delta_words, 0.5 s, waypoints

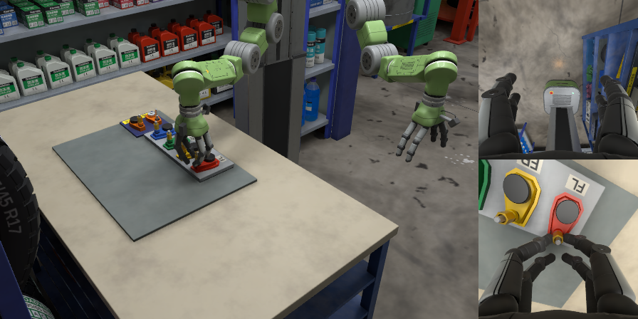R -142 751 1137, 0 100 0, 89 0 -46, 13, tips 19 -15 147, 18 15 147, -18 13 146, -18 -13 146. L 533 749 1176, 0 100 0, -86 0 -51, 126, tips 18 74 147, 18 -74 147, -18 -74 147, -18 74 147. Base. Camera 826, -1 55 83, 100 1 0

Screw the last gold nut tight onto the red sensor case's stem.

R left 7 down 2 away 7 cw 33 close 13t500532481i500457471m500462474r500539474 L right 0 tipaway 0 B500500500
